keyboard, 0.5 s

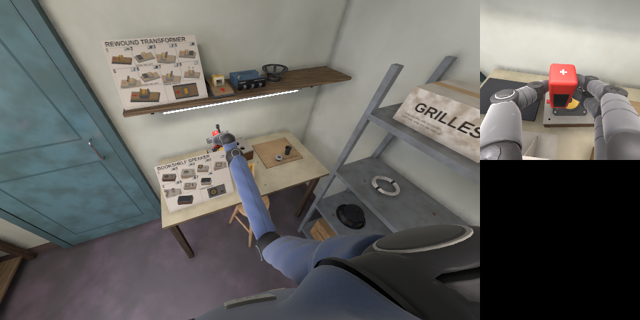R -152 676 890, -34 52 78, 91 -4 42, 35, tips 0 -27 175, 15 30 178, -15 30 178. Base. Head -20 44. Camera 1752, 0 70 71, 100 0 0

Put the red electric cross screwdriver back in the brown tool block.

> d83 r7 s26 i2 e5 x15
